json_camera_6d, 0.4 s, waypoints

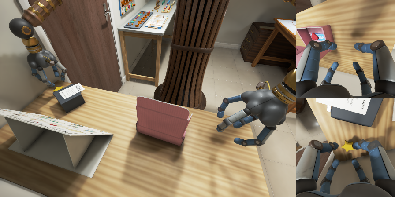R -557 -116 809, 0 69 73, -98 15 -14, 71, tips 0 -45 179, 46 0 179, 0 46 179, -46 0 179. L 305 105 509, -37 62 70, 87 -2 48, 82, tips 0 51 179, 51 0 178, 0 -51 178, -51 0 179. Base. Camera 1396, 0 -69 -73
{"right": {"position": [-0.557, -0.116, 0.809], "rotation": [0.201, 0.713, -0.672, -0.980, 0.148, -0.136], "gripper": 0.071, "thumb": [0.000, -0.045, 0.179], "index": [0.046, 0.000, 0.179], "middle": [0.000, 0.046, 0.179], "ring": [-0.046, 0.000, 0.179]}, "left": {"position": [0.305, 0.105, 0.509], "rotation": [-0.314, -0.788, 0.530, 0.874, -0.023, 0.485], "gripper": 0.082, "thumb": [0.000, 0.051, 0.179], "index": [0.051, 0.000, 0.178], "middle": [0.000, -0.051, 0.178], "ring": [-0.051, 0.000, 0.179]}, "base": [0.000, 0.000, 0.000]}

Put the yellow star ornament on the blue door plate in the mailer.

{"right": {"position": [-0.559, -0.091, 0.836], "rotation": [0.302, 0.691, -0.657, -0.953, 0.214, -0.213], "gripper": 0.070, "thumb": [0.000, -0.045, 0.179], "index": [0.046, 0.000, 0.179], "middle": [0.000, 0.045, 0.179], "ring": [-0.046, 0.000, 0.178]}, "left": {"position": [0.305, 0.105, 0.508], "rotation": [-0.314, -0.788, 0.530, 0.874, -0.023, 0.485], "gripper": 0.082, "thumb": [0.000, 0.050, 0.179], "index": [0.051, 0.001, 0.179], "middle": [0.000, -0.051, 0.178], "ring": [-0.051, -0.001, 0.179]}, "base": [0.000, 0.000, 0.000]}
